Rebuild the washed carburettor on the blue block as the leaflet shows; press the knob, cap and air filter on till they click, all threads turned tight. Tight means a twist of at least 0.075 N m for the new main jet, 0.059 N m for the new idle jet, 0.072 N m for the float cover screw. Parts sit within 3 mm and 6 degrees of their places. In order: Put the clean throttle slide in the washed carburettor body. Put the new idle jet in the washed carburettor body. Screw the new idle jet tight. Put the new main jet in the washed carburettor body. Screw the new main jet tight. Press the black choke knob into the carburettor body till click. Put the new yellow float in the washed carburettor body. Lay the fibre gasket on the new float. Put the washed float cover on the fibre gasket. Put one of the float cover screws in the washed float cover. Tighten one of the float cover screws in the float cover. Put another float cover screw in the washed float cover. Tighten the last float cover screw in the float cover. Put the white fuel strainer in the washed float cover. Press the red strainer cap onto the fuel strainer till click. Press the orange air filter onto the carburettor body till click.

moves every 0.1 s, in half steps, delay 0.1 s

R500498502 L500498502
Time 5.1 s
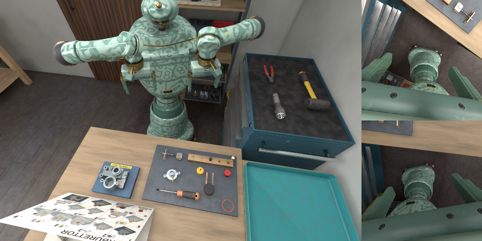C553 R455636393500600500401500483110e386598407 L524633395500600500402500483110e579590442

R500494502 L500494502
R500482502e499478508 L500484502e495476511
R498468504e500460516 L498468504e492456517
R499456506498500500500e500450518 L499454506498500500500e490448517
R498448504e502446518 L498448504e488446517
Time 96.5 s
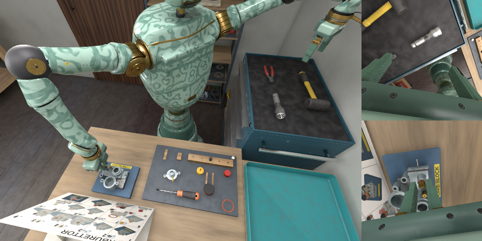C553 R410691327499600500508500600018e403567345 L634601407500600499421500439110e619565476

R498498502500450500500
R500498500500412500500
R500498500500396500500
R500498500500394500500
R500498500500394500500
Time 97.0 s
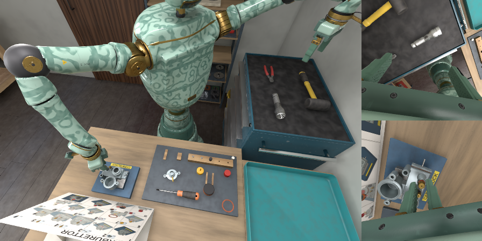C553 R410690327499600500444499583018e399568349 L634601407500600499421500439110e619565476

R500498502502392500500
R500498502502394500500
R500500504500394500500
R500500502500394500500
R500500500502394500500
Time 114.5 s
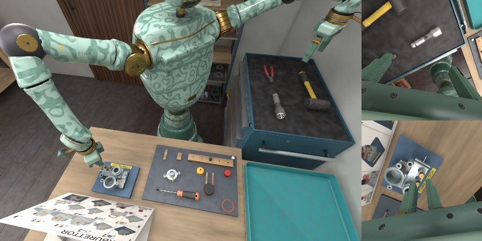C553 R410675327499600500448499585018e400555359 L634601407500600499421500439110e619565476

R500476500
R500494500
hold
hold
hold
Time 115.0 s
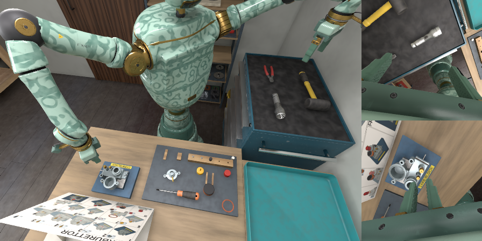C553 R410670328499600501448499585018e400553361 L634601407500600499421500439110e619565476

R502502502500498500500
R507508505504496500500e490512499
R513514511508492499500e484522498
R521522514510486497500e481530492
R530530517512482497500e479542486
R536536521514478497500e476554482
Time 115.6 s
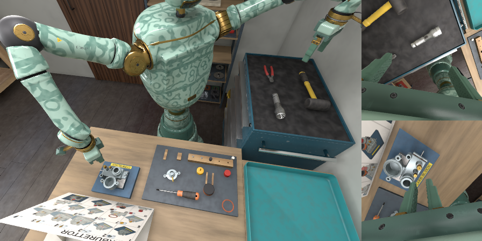C553 R414674330500600507441494580018e396560359 L634601407500600499421500439110e619565476

R540538520516472496500e476564480
R546540518516468498500e478574476
R553542513512464499500e481586474
R561542506508458499500e485594473
R568538496504456502500e497602468
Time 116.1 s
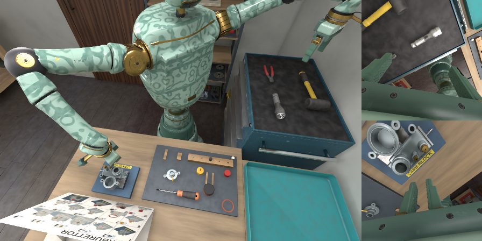C553 R427686335498598520419486557018e390582353 L634601407500600499421500439110e619565476

R575534485498456502500e509610467
R582530472490454503500
R593522459482456504500
R604512450476458502500
R612502451474464500500
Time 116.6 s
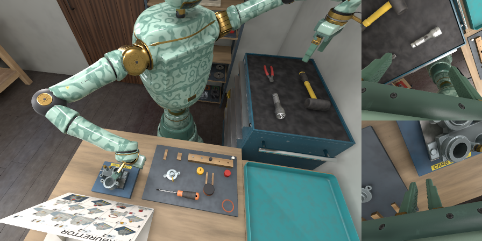C553 R450694327487599510403486519018e397613343 L634601407500600499421500439110e619566476

R617498467480474500500
R622502490490480497500e586598478
R624504512499484494500e593592487
R623502528505486493500e600578491
R622496535505484493500e604566494
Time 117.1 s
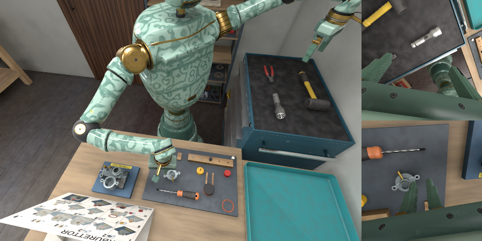C553 R484695323489599497401489498018e422639338 L634601407500600499421500439110e619565476

R618488537503484494500e604556500
R612480538501482494500e603546504
R606476536501482494500e599534509
R596474537499484494500e593526511
R586472536499484494500e584518514
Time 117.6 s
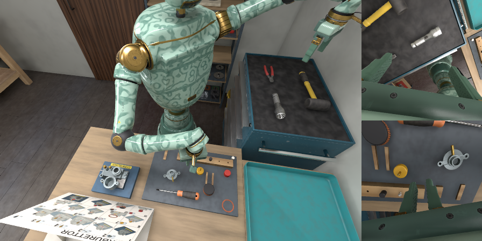C553 R515691332495600499402495481018e450650339 L634601407500600499421500439110e619565476

R575472533499484494500e574512515
R565474530499484494500e564506514
R551478527502486496500e551502511
R538482520504488498500e539500510
R525486514502492498500e529500507
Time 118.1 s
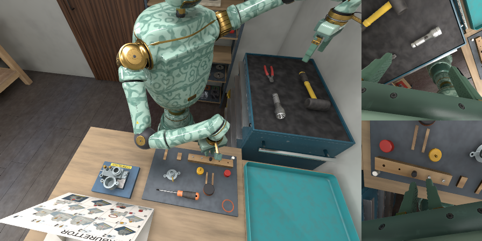C553 R534684340499600499405499467018e467651342 L634601407500600499421500439110e619565476

R513492509500496498500
R504498504
hold
hold
R498502502
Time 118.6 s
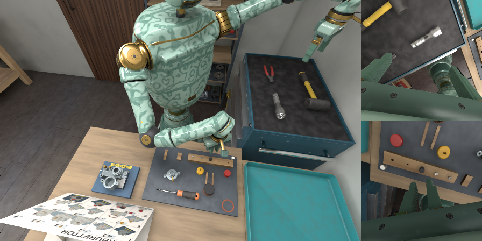C553 R537683342500600500406500465018e469651343 L634601407500600499421500439110e619565476

R498516502e496506504
R498532500500500500511e493508507
R498548500e489512509
R500558500500498500500e489518515
R500552500e492522521
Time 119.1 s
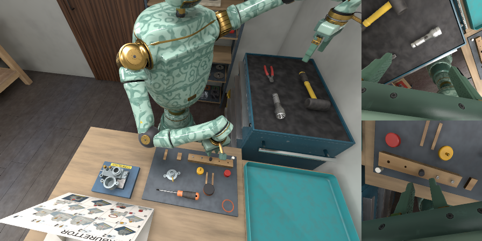C553 R536693342499600500407499464029e467654345 L634601407500600499421500439110e619565476

R500536500
R500518502
R498506502
hold
hold
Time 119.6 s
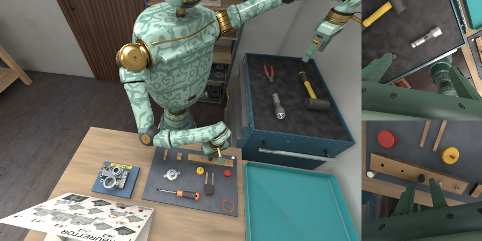C553 R536698342500600500407500464029e466657348 L634601407500600499421500439110e619565476

R500506500
R502516500500500498500
R502526500
R500530500
R498524502
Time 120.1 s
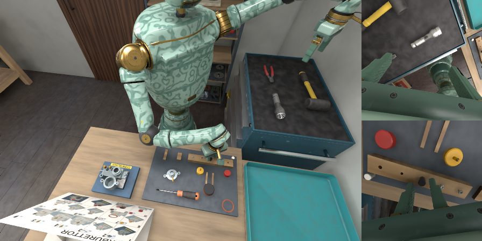C553 R537704342500600500407500464029e466659350 L634601407500600499421500439110e619565476

R498516500
R498510500
R500504500
hold
hold
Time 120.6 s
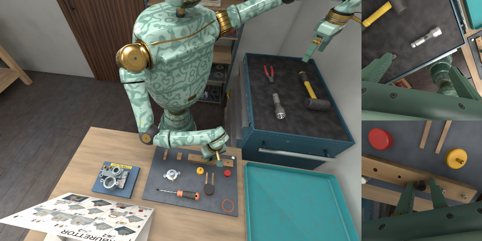C553 R537706342500600500407500464029e465660351 L634601407500600499421500439110e619565476

R498500500500500500471
hold
hold
R500498502
hold
hold
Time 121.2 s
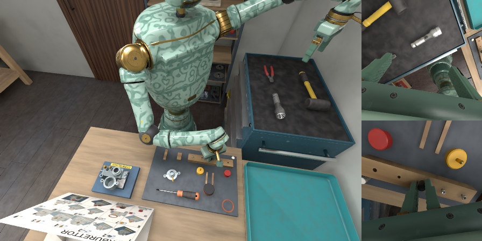C553 R537706342500600500407500464014e465660351 L634601407500600499421500439110e619565476

hold
R500476500
R498450498
R488428497
R474416496
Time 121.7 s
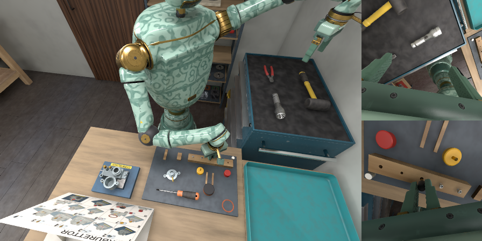C553 R536697342501600500407501464014e465656347 L634601407500600499421500439110e619565476

R443432489e454468456
R412458484e422476465
R398476482e403478477
R396484480502502502500e398478488
R394486482e397476496
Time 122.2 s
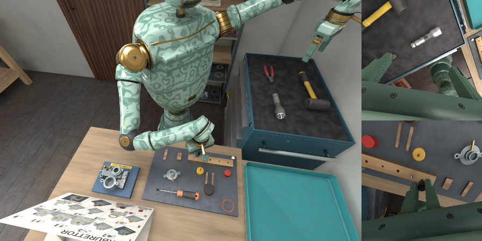C553 R513685337501600500407501464014e443649339 L634601407500600499421500439110e619565476

R394486482e396472504
R394488480e395468512
R394490480e395462518
R394490482e396454526
R392490482500502502500e395444532
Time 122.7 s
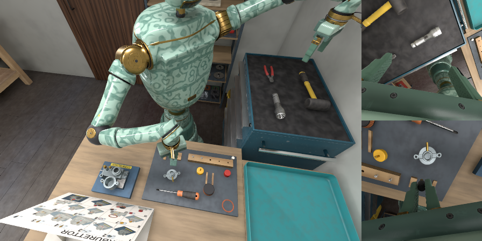C553 R484681333501600500407501464014e414640343 L634601407500600499421499439110e619565476

R392490480e397430536
R394492480e403402533
R410494484e426402527
R432494486e451452535
R439494488e465508552
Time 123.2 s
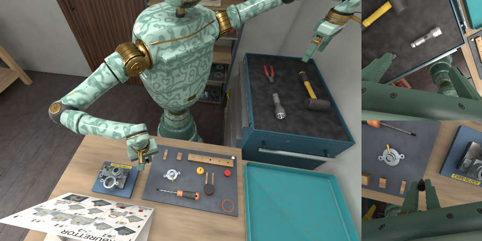C553 R459679328501600501406501465014e391620353 L634601407500600499421499439110e619565476

R424496487498502502500e467538573
R404496485
R392496482
R390498482
R390500484e490528567
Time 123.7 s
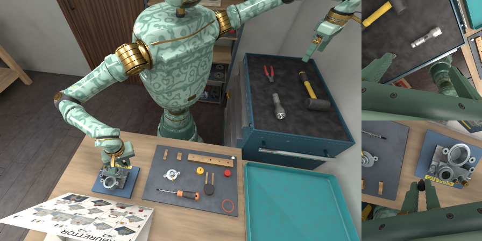C553 R434678323502600500406502465014e383630375 L634601408500600499421499439110e619565476

R392500484500502504500e497526555
R396506484e502524542
R400518485e507526533
R427536491e514534525
R468550497e522540516
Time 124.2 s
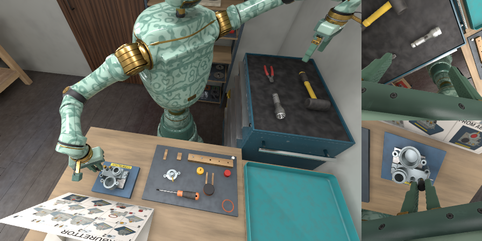C553 R408681319501600500406501465014e384637387 L634601407500600499421500439110e619565476

R492542501
R500520502
hold
hold
hold
R502502500
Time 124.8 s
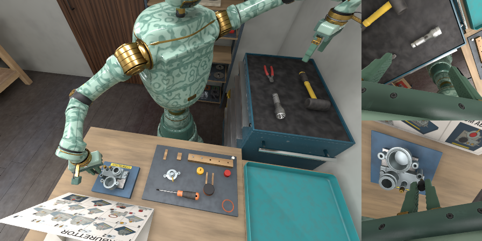C553 R407686319500600500406500465014e387641388 L634601407500600499421500439110e619565476

R504502500
R506502499
R506502499
R504504500
R502508502
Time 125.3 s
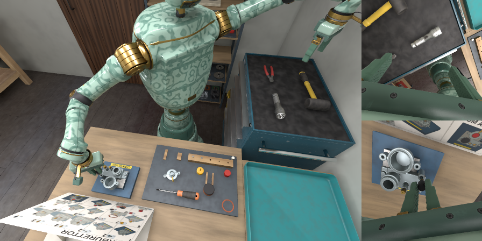C553 R408687318500600500406500465014e387642387 L634601407500600499421500439110e619565476

R500510502
R500510500
R500510500
R500508500
R500508500
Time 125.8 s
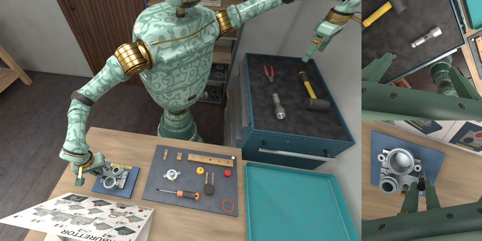C553 R409690319500600500406500466014e388643388 L634601407500600499421500439110e619565476

R500510500
R500510502
R498508502
R500508500
R500510500
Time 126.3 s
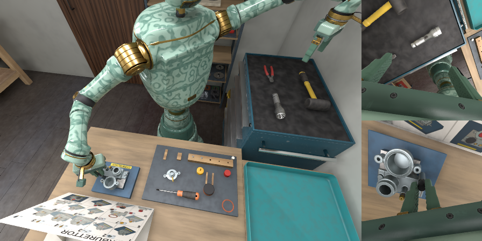C553 R408693318500600500406500465014e389645388 L634601407500600499421500439110e619565476

R500510502
R500510502
R500516502502500500500
R500520502
hold
